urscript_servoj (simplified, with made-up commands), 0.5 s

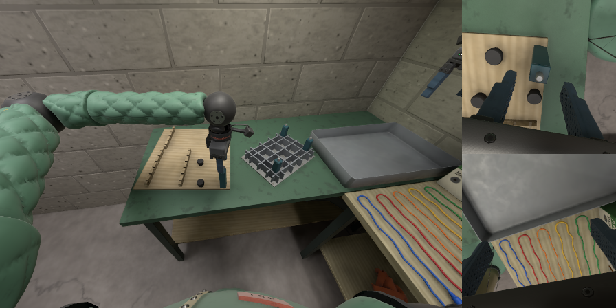R joints -3 109 9 96 109 -93 9, 624 -714 350, 0 0 -100, 0 -100 0, 110. L joints 89 34 -87 131 90 -92 -5, 524 13 151, 0 0 -100, -98 20 0, 50. Torso joints 599. Base. Head -2 43. Camera 143 -7 562, 72 -2 -69, -3 -100 0
right: servoj([-0.0574, 1.8974, 0.1592, 1.6823, 1.9032, -1.6223, 0.1566])
right: rq_move(0)
left: servoj([1.5563, 0.5969, -1.5229, 2.2879, 1.5780, -1.6108, -0.0813])
left: rq_move(139)
set_torso([0.599])
set_base([0.000, 0.000, 0.0000])
set_head([-0.0305, 0.7589])

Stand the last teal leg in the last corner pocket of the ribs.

right: servoj([-0.0570, 1.8933, 0.1559, 1.6853, 1.8990, -1.6191, 0.1579])
left: servoj([1.4972, 0.6026, -1.5833, 2.2859, 1.4838, -1.5676, -0.0554])
set_torso([0.602])
set_base([0.000, 0.000, -0.0002])
